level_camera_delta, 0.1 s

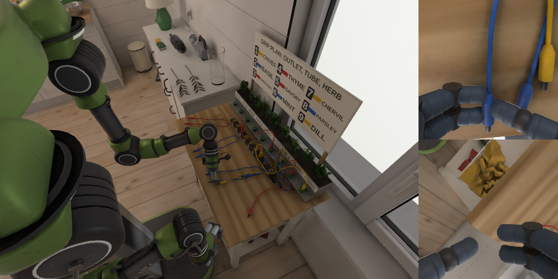R -42 767 177, 33 87 37, 20 -45 87, 18, tips 0 -18 129, 12 17 130, -12 17 131. L -61 837 483, -7 100 -1, 15 0 -99, 4, tips 0 11 126, 12 -10 129, -12 -10 130. Base. Camera 1608, -7 77 64, 100 9 0

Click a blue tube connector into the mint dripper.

R500500500t500500500i500500500m500499500 L500480499500500500496t500486491i500512493m500512492 B500500500
